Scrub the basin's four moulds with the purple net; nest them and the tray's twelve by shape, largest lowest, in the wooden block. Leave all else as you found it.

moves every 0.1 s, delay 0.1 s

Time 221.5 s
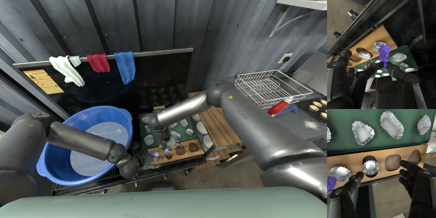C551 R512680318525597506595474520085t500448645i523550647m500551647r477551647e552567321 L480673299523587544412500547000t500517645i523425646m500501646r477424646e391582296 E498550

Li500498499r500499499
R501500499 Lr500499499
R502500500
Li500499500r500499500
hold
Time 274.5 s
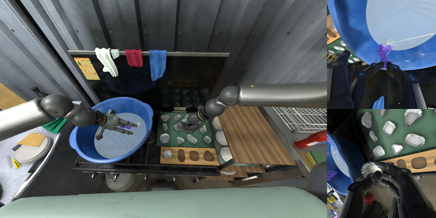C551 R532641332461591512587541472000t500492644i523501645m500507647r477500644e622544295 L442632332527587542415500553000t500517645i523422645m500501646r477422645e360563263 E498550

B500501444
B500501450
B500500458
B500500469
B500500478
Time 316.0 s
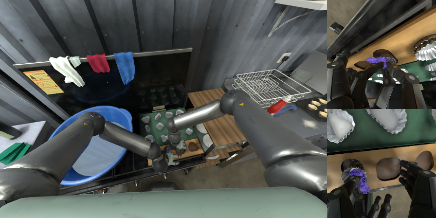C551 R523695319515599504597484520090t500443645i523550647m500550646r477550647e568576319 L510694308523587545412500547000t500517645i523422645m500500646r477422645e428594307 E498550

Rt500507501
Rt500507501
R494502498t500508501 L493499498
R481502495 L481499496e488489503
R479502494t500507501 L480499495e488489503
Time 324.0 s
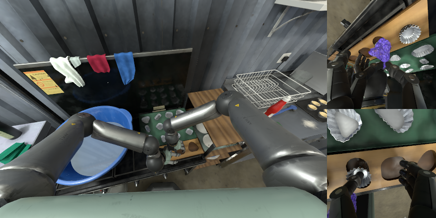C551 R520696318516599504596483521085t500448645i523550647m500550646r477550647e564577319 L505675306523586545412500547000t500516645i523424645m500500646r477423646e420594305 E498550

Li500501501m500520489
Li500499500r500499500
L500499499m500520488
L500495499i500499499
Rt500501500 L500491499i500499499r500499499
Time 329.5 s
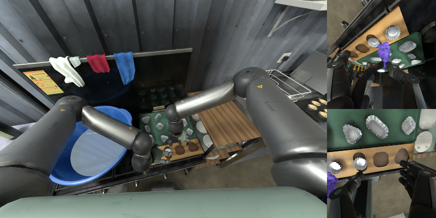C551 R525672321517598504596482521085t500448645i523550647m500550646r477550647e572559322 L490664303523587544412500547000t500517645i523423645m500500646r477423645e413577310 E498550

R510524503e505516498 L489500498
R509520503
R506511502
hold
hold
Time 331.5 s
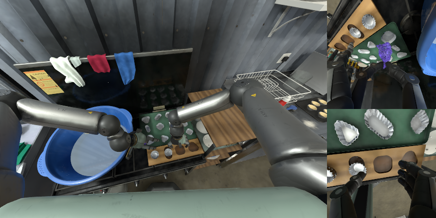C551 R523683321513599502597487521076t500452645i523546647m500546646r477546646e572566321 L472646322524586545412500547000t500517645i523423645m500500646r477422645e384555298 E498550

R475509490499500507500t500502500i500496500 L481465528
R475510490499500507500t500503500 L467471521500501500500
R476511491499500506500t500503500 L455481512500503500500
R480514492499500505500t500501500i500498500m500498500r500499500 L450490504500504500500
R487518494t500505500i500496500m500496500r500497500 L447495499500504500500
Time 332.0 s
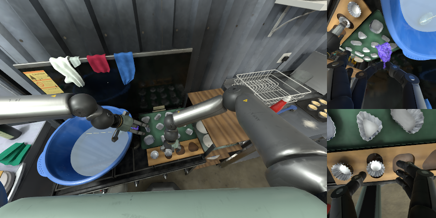C551 R510688316502600500598498521070t500455645i523542647m500542646r477542646e568572320 L456633331525587543413500550000t500517645i523423645m500500646r477422645e371548284 E498550

R496520497500500502500t500501500i500499500m500499500r500499500 L450497497500503500500e471504445
R500517499t500502500i500501500m500501500 L460498498500502501500e483501457
R502513500r500501500 L472498498500502501500
R502507499i500501500 L487499499
L496499499
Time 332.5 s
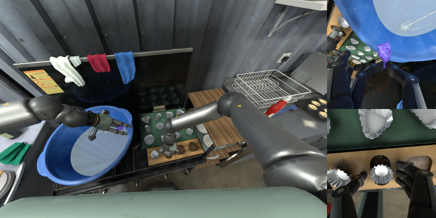C551 R508697316500600500598500521066t500457645i523541646m500541646r477541646e566578319 L434631331527586542416500554000t500517645i523423645m500500646r477422645e358550257 E498550

hold
Rt500502500i500498500m500498500r500498500
Rt500505500i500495500m500495500r500495500
Rt500509500i500491500m500491500r500491500
Rt500504500i500498500m500499500r500500501
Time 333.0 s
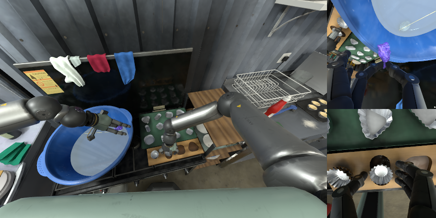C551 R508697316500600500598500521061t500459645i523538646m500538646r477537646e566578319 L434632331527587542416500554000t500517645i523423645m500500646r477422645e358550256 E498550

Rt500506499i500497500m500497500r500497500
Rt500511499i500495500m500495500r500495500
Rt500514498i500493500m500493500r500492500
R500501499t500513498i500492499m500492499r500492499
R500500499t500511498i500492499m500490499r500491499
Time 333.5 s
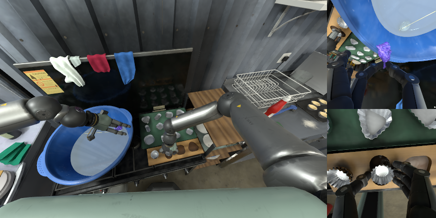C551 R508696316500600500598500521049t500469644i523531646m500536646r477531646e566578319 L434632331527587542416500554000t500517645i523423645m500500646r477422645e358550256 E498550

R501492499t500511498i500494499m500487498
R501482499i500496500r500495500
R500473500t500509498m500489499r500497500
R497470499t500505500m500492500r500497500
R486475497t500503500i500501501m500493500r500498500 L501499499
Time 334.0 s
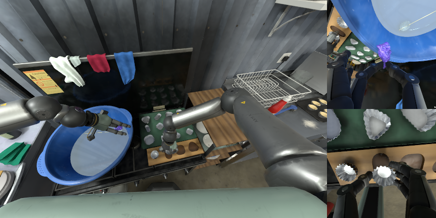C551 R508687316500600500598500521045t500471644i523525645m500534647r477528646e568572320 L434631331527587542416500554000t500517645i523423645m500500646r477422645e358550256 E498550

R472483496t500501500i500502501r500499500
R460491496t500501500i500503501m500494499
R455496495m500498499r500501500
R462499495t500499500i500502500r500502500
R473500496m500501500
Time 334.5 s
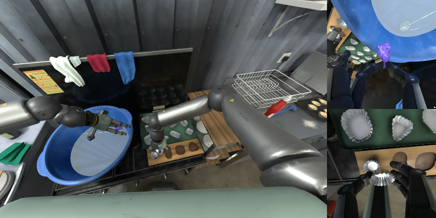C551 R490682314500600500598500521039t500471644i523528647m500528646r477528646e555572321 L434632331527587542416500554000t500517645i523423645m500500646r477422645e358550256 E498550

R487500497t500498500
Ri500501500
R501499500
hold
hold
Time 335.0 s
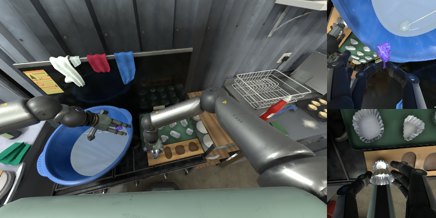C551 R484682313500600500598500521041t500470644i523529646m500529646r477529646e547573320 L434631331527587542416500554000t500517645i523423645m500500646r477422645e358550256 E498550

Rr500501500
hold
hold
hold
hold
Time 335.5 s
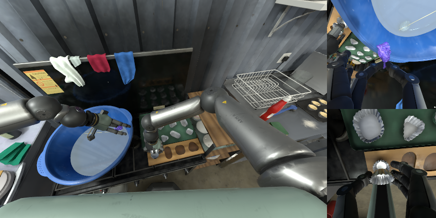C551 R484682313500600500598500521042t500470644i523529646m500529646r477530646e547573320 L434632331527587542416500554000t500517645i523423645m500500646r477422645e358550256 E498550

R501503500493500498500
R500507500486500496500
R499508499484500495500m500501500
R499508499483500495500
R500508499484500495500
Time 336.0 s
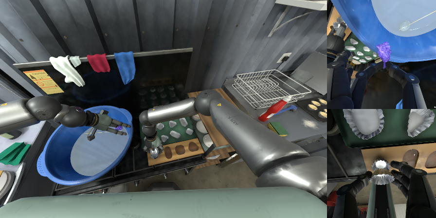C551 R484686313507597477598498521042t500470644i523529646m500529646r477530646e540576317 L434632331527587542416500554000t500517645i523423645m500500646r477422645e358550256 E498550

R500508499486500496500
R500509499491500498500
R500510499
R501511499
R501510499t500499500i500501500
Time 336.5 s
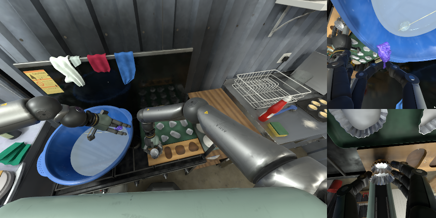C551 R484691312510592463598498521042t500470644i523529646m500530646r477530646e531581313 L434632331527587542416500554000t500517645i523423645m500500646r477422645e358550256 E498550

R501507498t500497500i500503500m500503500r500503500
R501502499t500492500i500508500m500507500r500507500
Rt500489500i500510500m500510500r500510500
hold
hold
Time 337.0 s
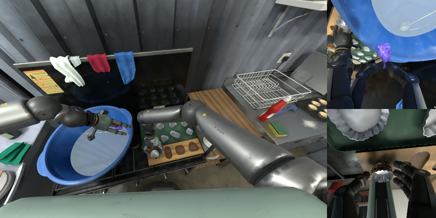C551 R484693312510593463598498521060t500461644i523538647m500539646r477538646e530582312 L434632331527587542416500554000t500517645i523423645m500500646r477422645e358550256 E498550

hold
hold
R501497499
R501491499
R501485499
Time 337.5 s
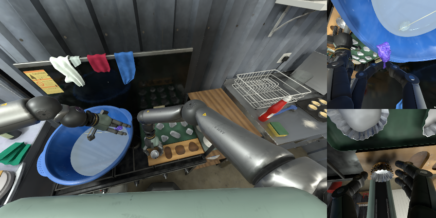C551 R484692312510593464598498521064t500458644i523540646m500540646r477540646e531581313 L434632331527587542416500554000t500517645i523423645m500500646r477422645e358550256 E498550

R502482499
R502482498501500500500
R502487498507500502500
R502493496514499504500
R502496496517500505500
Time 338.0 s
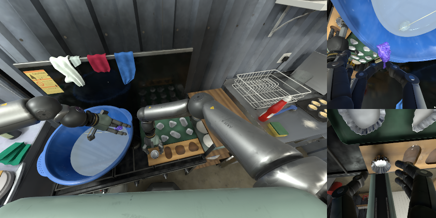C551 R484685312508596474598498522064t500458644i523540646m500540646r477540646e540576317 L434632331527587542416500554000t500517645i523423645m500500646r477422645e358550256 E498550

R501497495517500505500t500502500i500498500m500498500r500498500
R501497496516500505500t500505500i500495500m500495500r500495500
R501497497514500505500t500509500i500491500m500491500r500491500
R501498498508500503500t500511500i500489500m500489500r500489500
Rt500512500i500489500m500488500r500489500
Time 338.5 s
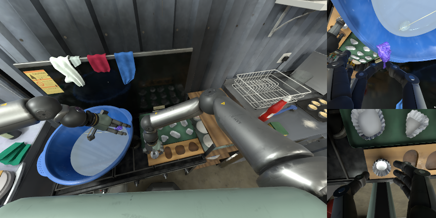C551 R484683311500600500598500521050t500465644i523532647m500532646r477532646e547574319 L434632331527587542416500554000t500517645i523423645m500500646r477422645e358550256 E498550

Rt500511500i500489500m500489500r500489500
Rt500502500i500499500m500499500r500499500
R501500498t500506499i500497500m500498500r500497500
Rt500501500i500498500
Rt500500501i500499500m500501500r500499500
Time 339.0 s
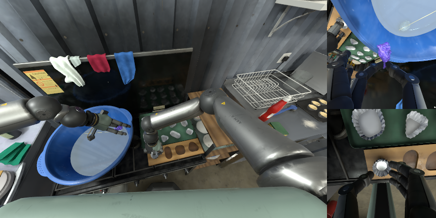C551 R484684311500600500598500521033t500474644i523524647m500525646r477525646e547574319 L434632331527587542416500554000t500517645i523423645m500500646r477422645e358550256 E498550

R501500499t500504500i500497500m500498500r500498500
R501501499t500500501i500499500m500500501r500499500
R501502499t500501500r500500501
R501505500t500505499i500497500m500498500r500497500
R501509500t500501500i500499500m500498500r500499500
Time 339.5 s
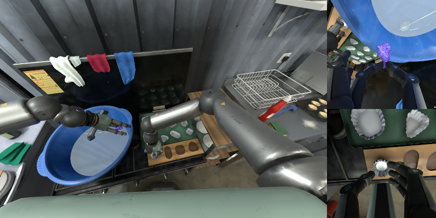C551 R484685311500600500598500521031t500475645i523522647m500524647r477523647e547575319 L434632331527587542416500554000t500517645i523423645m500500646r477422645e358550256 E498550

R501510499t500503499i500499499m500498499r500498499
R501509499t500499500i500501500m500499500r500499500
R501509499m500499500r500501500
R501508499r500501500
hold
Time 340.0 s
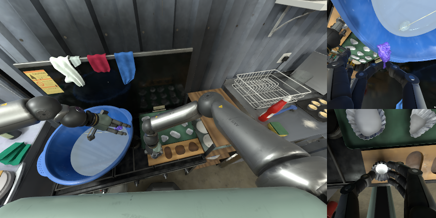C551 R484689311500600499598500521027t500477644i523521646m500522646r477522646e546578318 L434632331527587542416500554000t500517645i523423645m500500646r477422645e358550257 E498550

Rr500501501
Rt500503500i500498500m500499500r500498501
R502504500501500500500t500506498i500497499m500498499r500496499
Rt500507498i500497499m500497499
R502504500t500508498i500497499r500495499
